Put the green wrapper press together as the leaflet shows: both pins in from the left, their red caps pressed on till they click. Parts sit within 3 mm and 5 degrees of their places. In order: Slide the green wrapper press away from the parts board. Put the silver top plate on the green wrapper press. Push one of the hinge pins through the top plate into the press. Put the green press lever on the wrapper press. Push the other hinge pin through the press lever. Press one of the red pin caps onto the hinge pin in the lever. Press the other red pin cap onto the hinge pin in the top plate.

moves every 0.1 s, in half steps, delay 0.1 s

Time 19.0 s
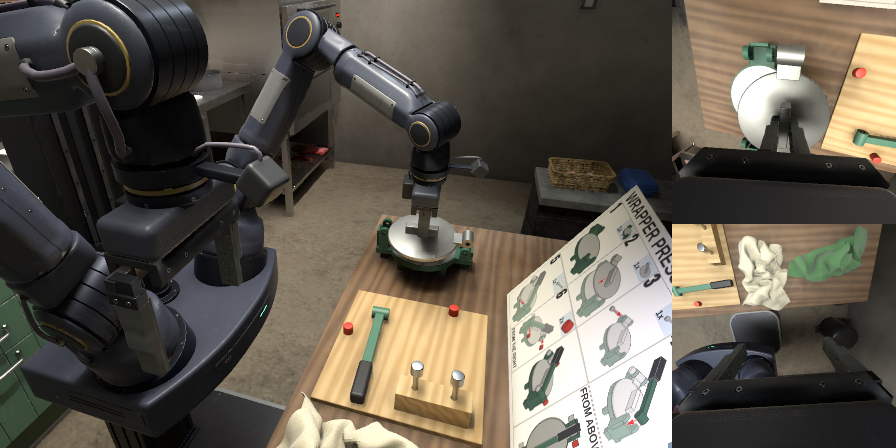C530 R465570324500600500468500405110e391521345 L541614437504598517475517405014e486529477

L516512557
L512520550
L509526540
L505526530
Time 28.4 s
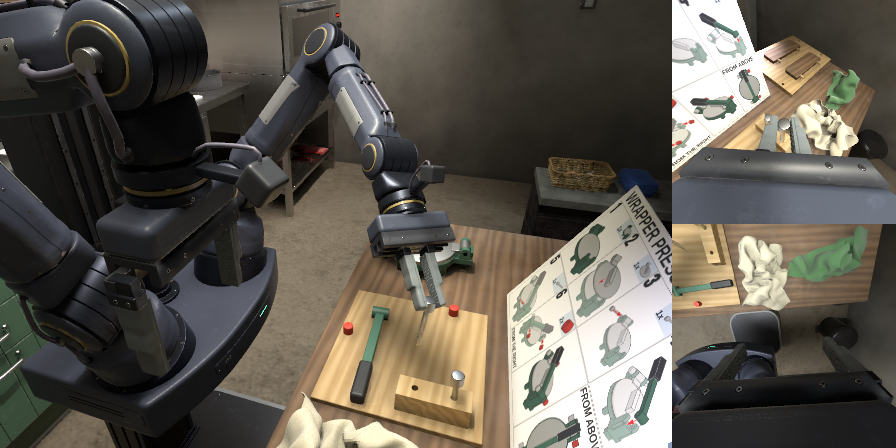C530 R465570324500600500468500405110e391521345 L530596361519559421407486467017e495535476

L542482604496460544500
L542488604496460544500e468496559
L542494606497460542500
L546498610496460544500
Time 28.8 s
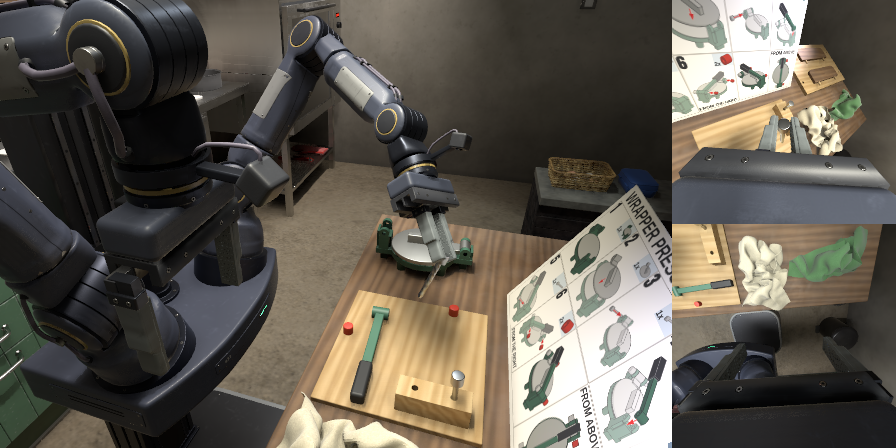C530 R465570324500600500468500405110e391521345 L539593383523563426429458443017e487533489

L542500606496460544500
L544504606499460542500
L542508606499460542500
L542510606496458544500
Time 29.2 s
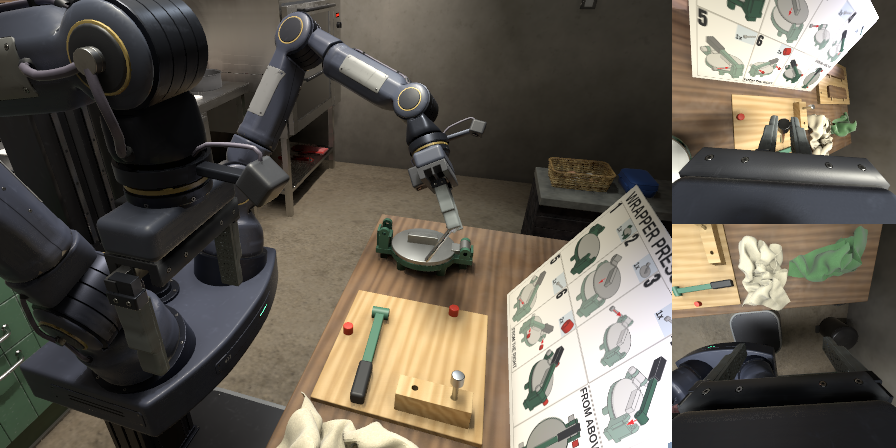C530 R465570324500600500468500405110e391521345 L548593406523569431465440428017e480532496

L540512605496458544500
L540516605499460542500
L540520605499460542500
L540526603496460544500
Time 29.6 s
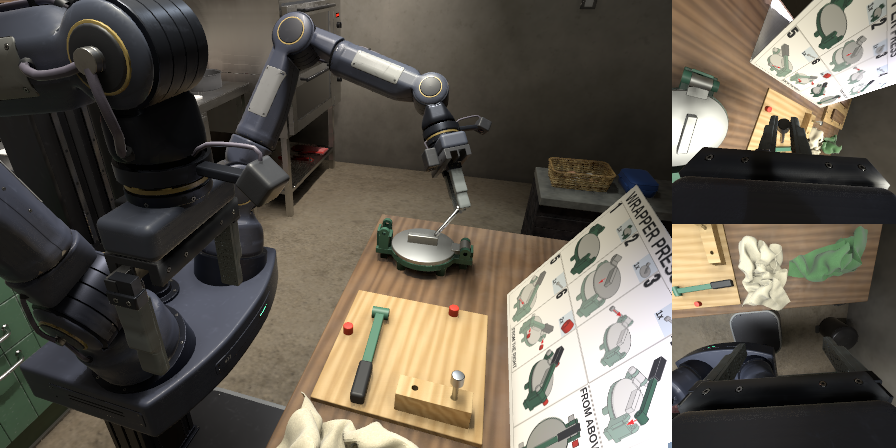C530 R465570324500600500468500405110e391521345 L557596428520574436507434425017e478532499

L540530601496458544500
L538536601496458544500e533532517
L537542597499460542500e537536519
L535552593499460542500
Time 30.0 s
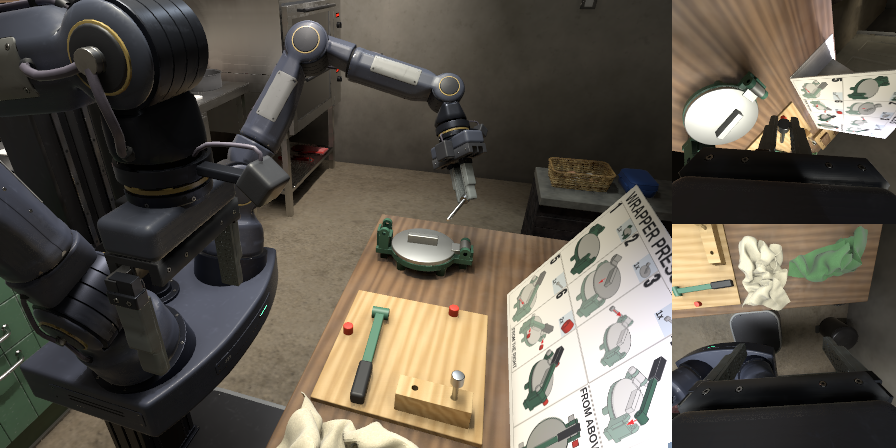C530 R465570324500600500468500405110e391521345 L565603449514578439549441436017e483536502

L531562585496460544500
L527574577496458544500
L522578563499460540500
L516582547499462538500
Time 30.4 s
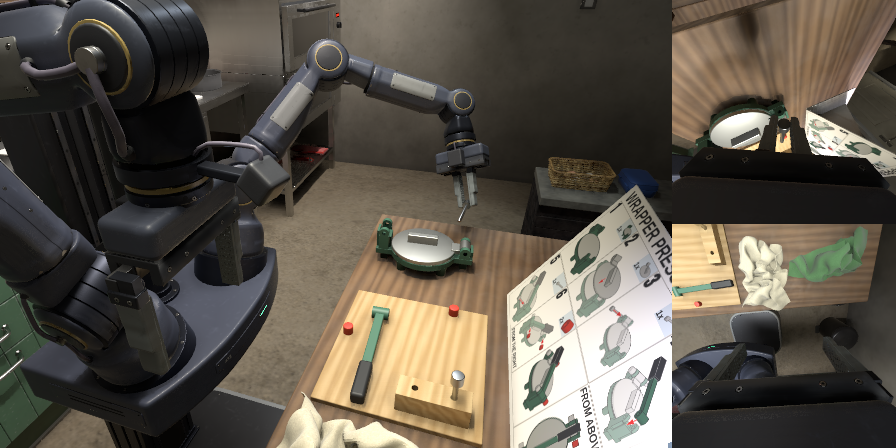C530 R465570324500600500468500405110e391521345 L572617466507580440581461457017e492546505

L509570528499470530500
L504550514499480522500
L500528506500488512500
hold
